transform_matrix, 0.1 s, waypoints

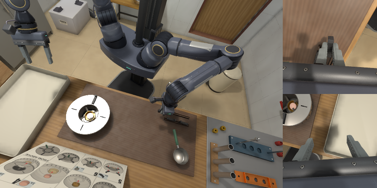R 540 -176 254, 33 26 -91, 61 -79 0, 75. L 335 399 73, -1 0 -100, -85 -52 1, 11. Base. Camera 687 372 759, -47 -16 -87, -53 84 13
right matrix: 0.718 0.611 0.334 0.540 0.553 -0.792 0.260 -0.176 0.424 -0.002 -0.906 0.254; gripper: 0.075
left matrix: 0.524 -0.852 -0.008 0.335 -0.852 -0.524 0.000 0.399 -0.004 0.007 -1.000 0.073; gripper: 0.011
base: 0.000 0.000 0.000

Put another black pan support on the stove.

right matrix: 0.718 0.611 0.334 0.540 0.552 -0.792 0.261 -0.176 0.424 -0.002 -0.906 0.253
left matrix: 0.664 -0.748 -0.001 0.366 -0.748 -0.664 0.002 0.360 -0.002 -0.001 -1.000 0.081; gripper: 0.000
